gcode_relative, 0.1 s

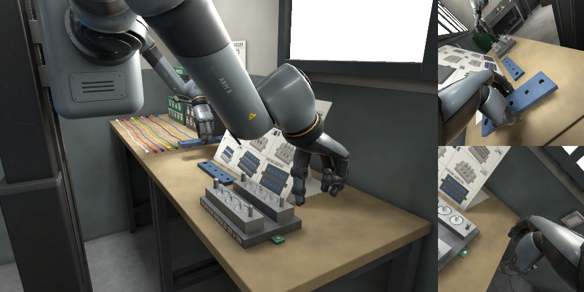R 402 -341 148, -1 -1 -100, 98 18 -1, 60, tips 16 8 124, 27 85 124, 6 85 125, -13 40 66. L 400 359 68, 1 -3 -100, -2 100 -3, 44, tips 16 -17 124, 26 -77 124, 6 -77 125, -13 -41 57. Base. Camera 55 -765 409, 33 89 -30, 94 -35 -3

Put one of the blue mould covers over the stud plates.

T1 G91 G1 X0.0 Y0.0 Z0.0 A0.0 B0.0 C0.0 S60.0
T2 G91 G1 X-18.5 Y-6.5 Z5.5 A0.1 B-0.1 C-5.8 S29.2
